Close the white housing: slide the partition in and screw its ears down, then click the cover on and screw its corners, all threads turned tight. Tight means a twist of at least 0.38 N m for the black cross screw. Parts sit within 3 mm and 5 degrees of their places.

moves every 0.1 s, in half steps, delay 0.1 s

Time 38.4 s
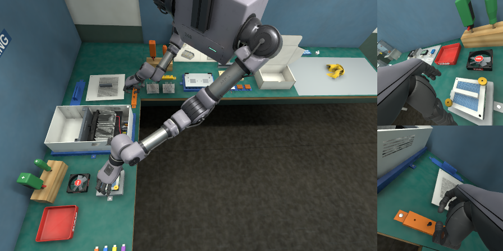C557 R431755470500600500400500509009t515530608i522563610m505544574r489540566l473538559e508668517 L432732320500600500564500577096t515512623i526395624m505394625r484394622l460398603e521665372

R501526498
R499534497
R499534497
R500528500501500498500
R500520500
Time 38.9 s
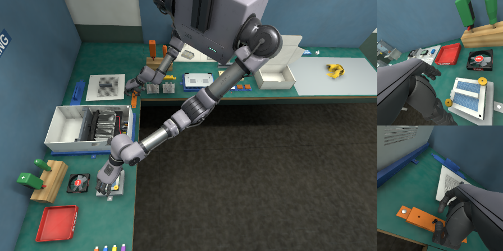C557 R431763470500600500400500509009t515530608i522563610m505544574r489540566l473538559e507670514 L432732320500600500564500577096t515512623i526395624m505394625r484394622l460398603e521665372

R500510500
R502506501
hold
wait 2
Rt500504500i499496500
Rt500505500i499494500
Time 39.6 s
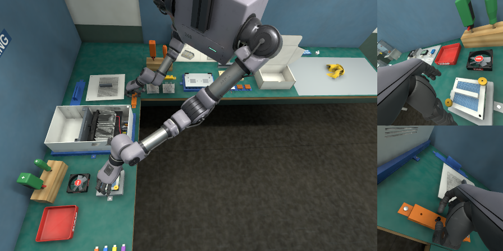C557 R431765470500600500400500509009t515530608i522563610m505544574r489540566l473538559e506672513 L432732320500600500564500577096t515512623i526395624m505394625r484394622l460398603e521665372

Rt500505500
Ri499494499
Rt500502500i499494499
Rt500502500i499495500
Rt500500499i500500499
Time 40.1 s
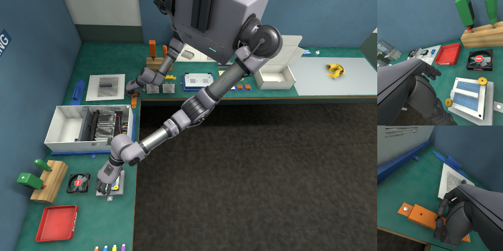C557 R431765470500600500400500509000t515535609i521554610m505544574r489540566l473538559e506671513 L432732320500600500564500577096t515512623i526395624m505394625r484394622l460398603e521665372

Rt501503498i500498498m500500498r500500498l500500499
Rm500500497r500500497l500500497
Rt501503499i500497499m500500497r500500497
Rm500500497r500500497l500500498
Rm500500497r500500497l500500498
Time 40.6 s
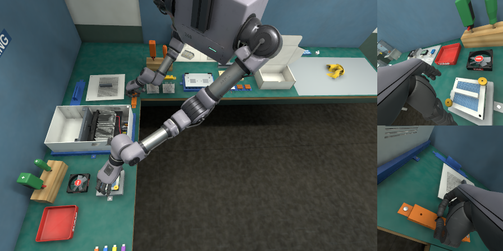C557 R431765470500600500400500509000t515536608i521554609m505544571r489540562l473538556e506671513 L432732320500600500564500577096t515512623i526395624m505394625r484394622l460398603e521665372

Rm500500497
R500498500m500500497r500501498l500501498
R500494500
R500488500
R501482503
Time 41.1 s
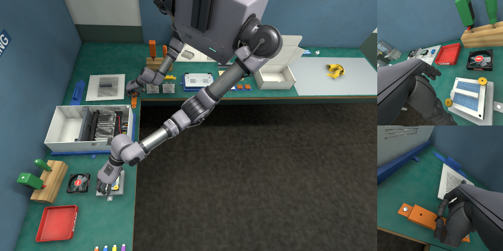C557 R431764470500600500400500509000t515536608i521554610m505544567r488541559l473538554e506671513 L432732320500600500564500577096t515512623i526395624m505394625r484394622l460398603e521665372

R502480504
R505482508
R506488506
hold
hold
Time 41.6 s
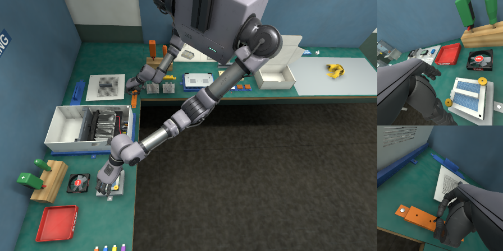C557 R432760471500600500400500509000t515536608i521554610m505544566r488541559l473539554e508669516 L432732320500600500564500577096t515512623i526395624m505394625r484394622l460398603e521665372

hold
hold
R493482496
R484462487
R475434479
R470416473
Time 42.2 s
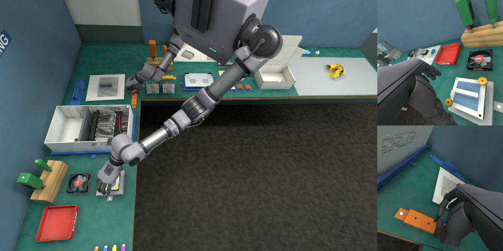C557 R430754469500600500400500509000t515536608i521554610m505544566r488541559l473539554e506668518 L432732320500600500564500577096t515512623i526395624m505394625r484394622l460398603e521665372

R463402469
R461402468
R457412463
R449424457
R435452446
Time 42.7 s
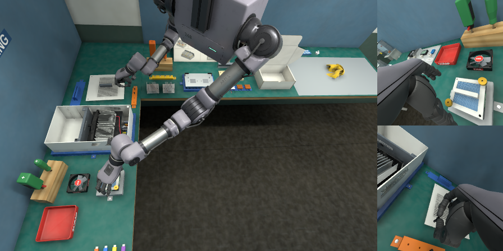C557 R420730461500600500400500509000t515536608i521554610m505544566r488541559l473539554e495668520 L432732320500600500564500577096t515512623i526395624m505394625r484394622l460398603e521665372

R423474436
R415490428
R414496430
R416498431i500496498l500501499
R414496427
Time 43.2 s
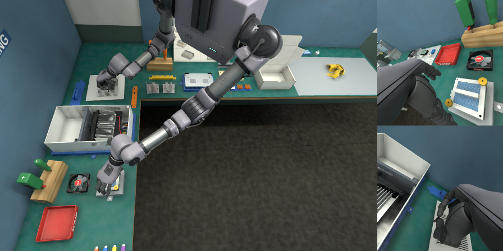C557 R399725444501600500400501509000t515536608i521554610m505544566r488541559l473539554e477680500 L432732320500600500564500577096t515512623i526395624m505394625r484394622l460398603e521665372

R414496427
R414498430
R422502437
R433506445
R459514464
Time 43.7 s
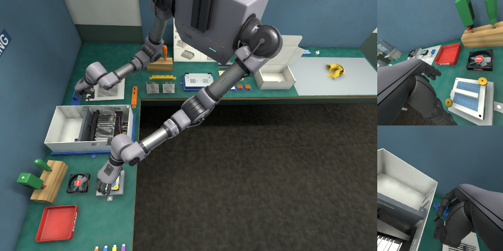C557 R377725425501600500400501509000t515535608i521553610m505544566r488541559l472539553e462683476 L432732320500600500564500577096t515512623i526395624m505394625r484394622l460398603e521665372

R480520483
R493518496
R496510500
hold
hold
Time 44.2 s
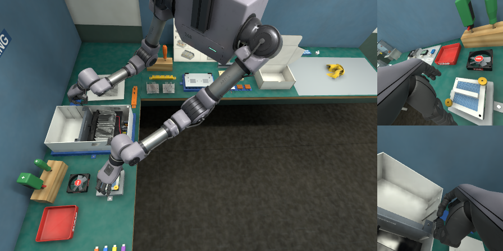C557 R372728422500600500400500509000t515535608i521553610m505544566r488541559l472539553e460683472 L432732320500600500564500577096t515512623i526395624m505394625r484394622l460398603e521665372

R502500501
hold
R502502501
R502510501
R502518501
R500524500
R500524500
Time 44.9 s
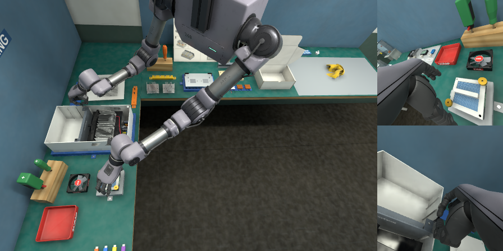C557 R373731422500600500400500509000t515535608i521553610m505544566r488541559l472539553e461683472 L432732320500600500564500577096t515512623i526395624m505394625r484394622l460398603e521665372

R500518500
R500508500
hold
R500500500
hold
hold
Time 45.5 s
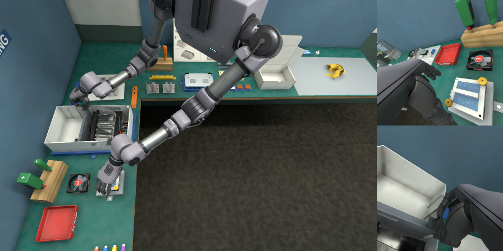C557 R373734422500600500400500509000t515535608i521553610m505544566r488541559l472539553e461683471 L432732320500600500564500577096t515512623i526395624m505394625r484394622l460398603e521665372

R500504500
R498506499
R498508499
R498506499
R500506500
R500504500
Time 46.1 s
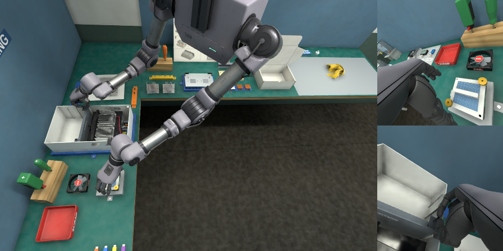C557 R372735422500600500400500509000t515535608i521553610m505544566r488541559l472539553e461683471 L432732320500600500564500577096t515512623i526395624m505394625r484394622l460398603e521665372

R500504500
R500504500
hold
hold
hold
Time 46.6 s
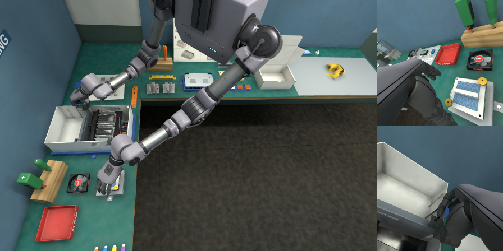C557 R373737422500600500400500509000t515535608i521553610m505544566r488541559l472539553e461683470 L432732320500600500564500577096t515512623i526395624m505394625r484394622l460398603e521665372

R500502500
R500506500
R500506500
R500504500
hold
Rt500504499
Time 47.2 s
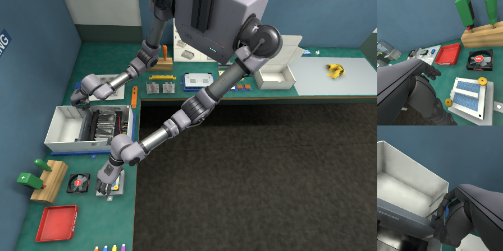C557 R373738422500600500400500509000t515536608i521553610m505544566r488541559l472539553e462683470 L432732320500600500564500577096t515512623i526395624m505394625r484394622l460398603e521665372

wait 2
Rt500502499i500498499
Rt500500499i500499500
Rt500499500i500501500
hold
Rt500498500i500502500
Rt500495500i500506500m500500504r500499503l500499503
Rt501494500i501508500m500500506r500499505l500499504
Rt500496500m500500506r500499505l500499504
Rt500499500r500500504l500499503
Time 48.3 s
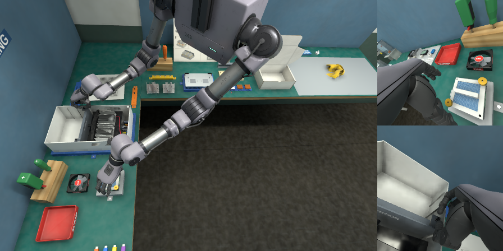C557 R373738422500600500400500509008t516530608i522562610m505544572r489540564l473538557e462683470 L432732320500600500564500577096t515512623i526395624m505394625r484394622l460398603e521665372

Rm500500502l500499503
hold
hold
R500496500
R500492500
R500484500
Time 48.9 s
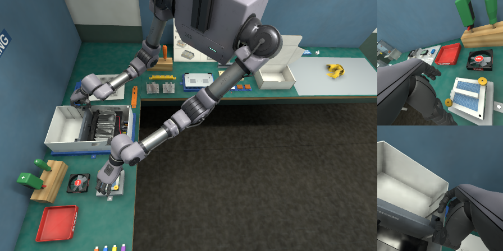C557 R373737422500600500400500509008t515530608i522562610m505543574r489540566l473537560e462683470 L432732320500600500564500577096t515512623i526395624m505394625r484394622l460398603e521665372

R500472500
R500466500
R500462500
R500470500
R500486500
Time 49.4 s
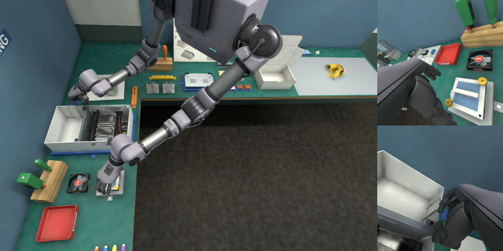C557 R372729422500600500400500509008t515530608i522562610m505544574r489540566l473537560e461683472 L432732320500600500564500577096t515512623i526395624m505394625r484394622l460398603e521665372

hold
hold
hold
L502500494499498502500
L503502485495494504500
L506502476490490508500
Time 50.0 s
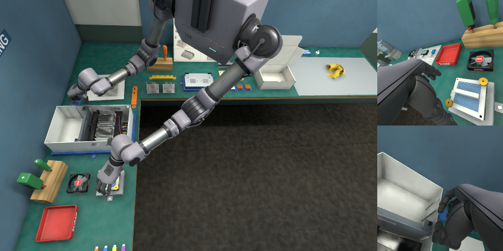C557 R373728422500600500400500509008t515530608i522562610m505544574r489540566l473537560e460683472 L432732319499600499562502578096t515512623i526395624m505394625r484394622l460398603e521666372

L509502468488486511500
L513500458486484515500
L514496452481482519500
L517492449478482524500
L520490446475482527500
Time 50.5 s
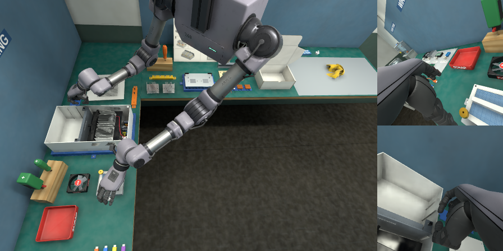C557 R372728422500600500400500509008t515530608i522562610m505544574r489540566l473537560e460683472 L435731307485597483548523585096t515512623i526395624m505394625r484394622l460398603e525669373

L523486443473486530500
L523480446473490535500
L523474453472496539500
L524470463474502540500
L526464471474512540500
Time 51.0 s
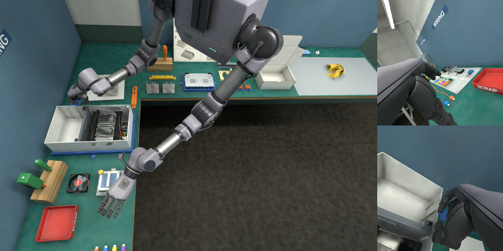C557 R373728422500600500400500509008t515530608i522562610m505544574r489540566l473537560e460683472 L439726294461583461531552579096t515512623i526395624m505394625r484394622l460398603e532673374

L529456478472522536500
L531450485473532528500
L533448490473538516500e544518498
L536450492472542503500e539514499
L540458497473544490500
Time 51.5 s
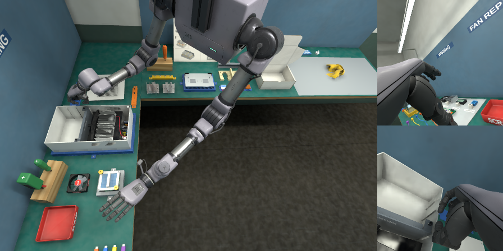C557 R373728422500600500400500509008t515530608i522562610m505544574r489540566l473537560e460682472 L446713289431559458533577555096t515512623i526395624m505394625r484394622l460398603e543679375

L553472496476540478500
L563484495482538469500
L573500495488532459500
L586510489494524451500
L599512483498514444500
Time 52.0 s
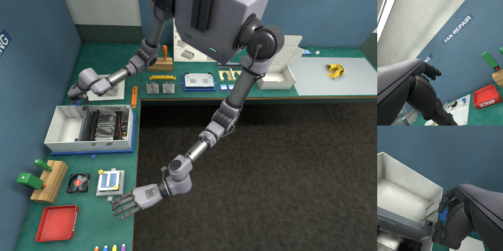C557 R373728422500600500400500509008t515530608i522562610m505544574r489540566l473537560e460683472 L462709289436571471567570525096t515512623i526395624m505394625r484394622l460398603e555682372

L613512476502502442500
L622504470504490443500
L632496466504480443500
L637484465503470444500
L636472467499462450500
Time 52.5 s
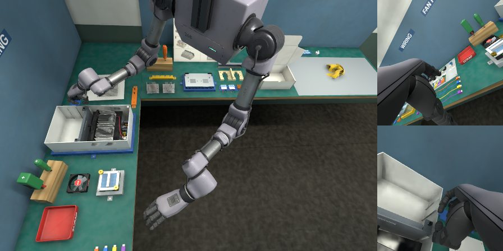C557 R373728422500600500400500509008t515530608i522562610m505544574r489540566l473537560e460683472 L495711281482594472591527531096t515512623i526395624m505394625r484394622l460398603e567683369

L634460470496456455500
L628452476494454461500
L618446483491454466500
L611442491491452470500
L595444497489454476500
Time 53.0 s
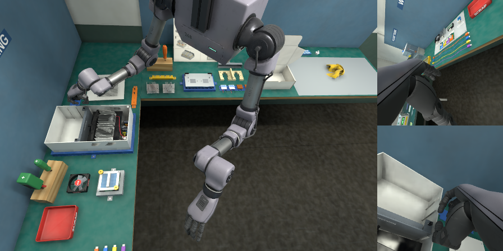C557 R373728422500600500400500509008t515530608i522562610m505544574r489540566l473537560e460683472 L534697275531591471572497569096t515512623i526395624m505394625r484394622l460398603e578682367

L581446500488458482500
L569450504488464485500
L556458505489470488500
L544466505491476492500
L532476506492482495500
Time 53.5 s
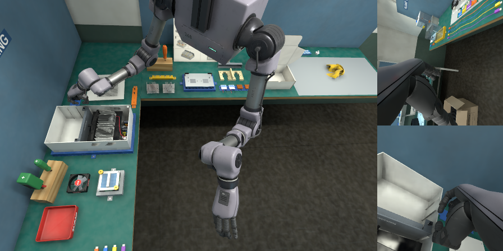C557 R372728422500600500400500509008t515530608i522562610m505544574r489540566l473537560e460683472 L553684276550583475546498589096t515512623i526395624m505394625r484394622l460398603e582681366

L519484503495488497500
hold
L501496498
hold
hold
R500496500
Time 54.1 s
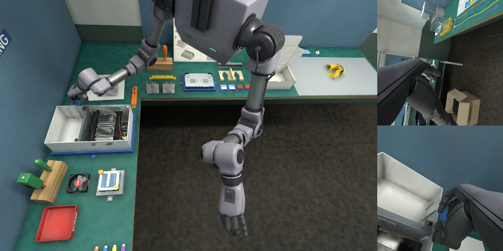C557 R373728422500600500400500509008t515530608i522562610m505544574r489540566l473537560e460683472 L555682277552582476542500591096t515512623i526395624m505394625r484394622l460398603e582681365

R500482500
R501468498499498502500
R507456493499492502500
R514452485500484500500
R520458477502474501500
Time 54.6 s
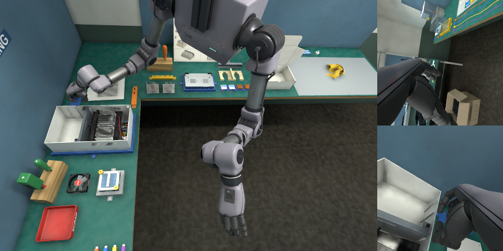C557 R374721421500600500400500505008t515530608i522562610m505544574r489540566l473537560e460682474 L555682277552582476542500591096t515512623i526395624m505394625r484394622l460398603e582681365

R523474472500468500500
R528480468500464500500
R527482470500464500500
R528482468501464498500
R528482468501464498500
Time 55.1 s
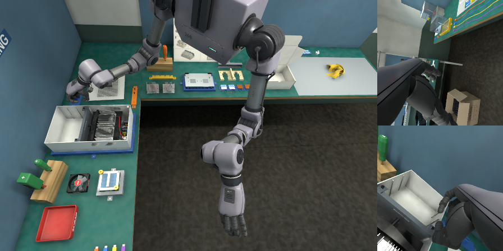C557 R380714413499600500403499475008t515530608i522562610m505544574r489540566l473537560e463683474 L555682277552582476542500591096t515512623i526395624m505394625r484394622l460398603e582681365

R526480467500464500500
R527480470498464499500
R527480470498464499500
R527480470500464500500
R528480468500464500500
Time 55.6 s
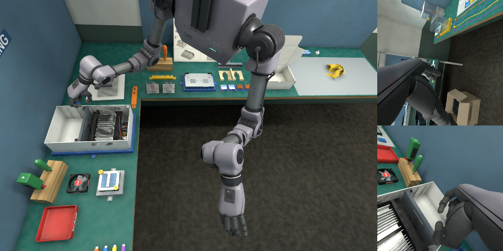C557 R387709405499600500417499445008t515530608i522562610m505544574r489540566l473537560e463683473 L555682277552582476542500591096t515512623i526395624m505394625r484394622l460398603e582681365

R528480468500464500500
R527482470500464500500
R527482470498464499500
R526480467498464499500
R525480469501466498500
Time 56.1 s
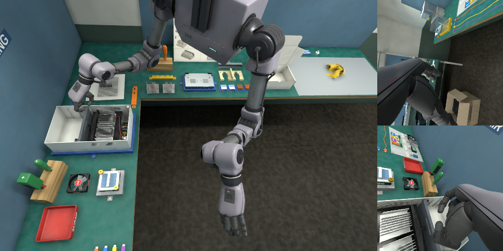C557 R394704397499600500437499422008t515530608i522562610m505544574r489540566l473537560e463683471 L555682277552582476542500591096t515512623i526395624m505394625r484394622l460398603e582681365

R528482468501466498500 L500500500
R526482471500466500500
R520486477500472500500
R513488484498482499500
R507494493
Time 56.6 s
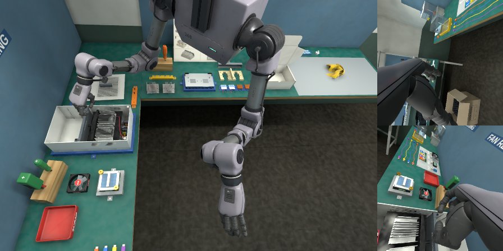C557 R401699389499600500464500407008t515530608i522562610m505544574r489540566l473537560e461683464 L555682277552582476542500591096t515512623i526395624m505394625r484394622l460398603e582681365

R503498499500498500500
hold
hold
hold
B500501496
B499502489
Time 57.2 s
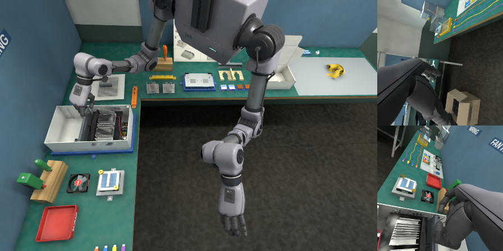C557 R401699389499600500466500406008t515530608i522562610m505544574r489540566l473537560e461683464 L555682277552582476542500591096t515512623i526395624m505394625r484394622l460398603e582681365

B498503481
R500502500 B498504473
B497505465
B497506458
B496508452
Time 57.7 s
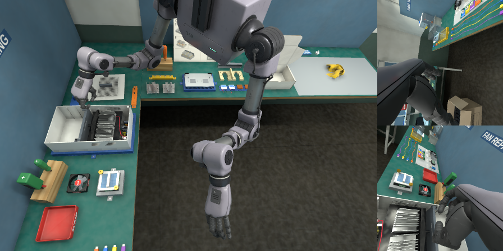C557 R399699404499600500456500410008t515530608i522562610m505544574r489540566l473537560e467683472 L540682275549582471551500586096t515512623i526395624m505394625r484394622l460398603e576681360

B495509445
B495510438
B495510434
B494511428
B494512424
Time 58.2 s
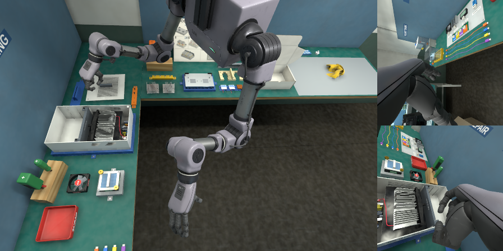C557 R400699434499600500436499423008t515530608i522562610m505544574r489540566l473537560e482683485 L508682277541582460570500572096t515512623i526395624m505394625r484394622l460398603e563681352

B494513420
B494513419
B493513417
R500500500 B493513415
B493513414
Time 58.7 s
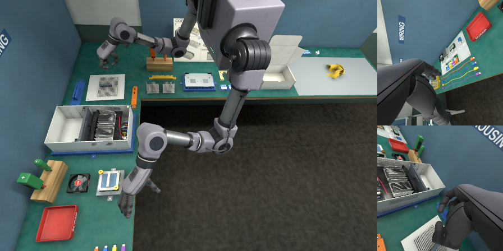C557 R413699473499600500416499446008t515530608i522562610m505544574r489540566l473537560e506683497 L468682291528582450588500548096t515512623i526395624m505394625r484394622l460398603e543681346

B494513415
B494513417
B493513417
B493513419
B494512422
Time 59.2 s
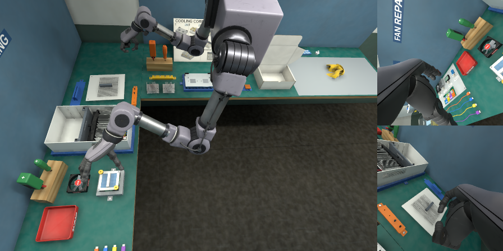C557 R437699507499600501404499474008t515530608i522562610m505544574r489540566l473537560e532683502 L434682317511582444598500519096t515512623i526395624m505394625r484394622l460398603e522681346

B494512426
B495511431
B495510436
B495509442
B495508447
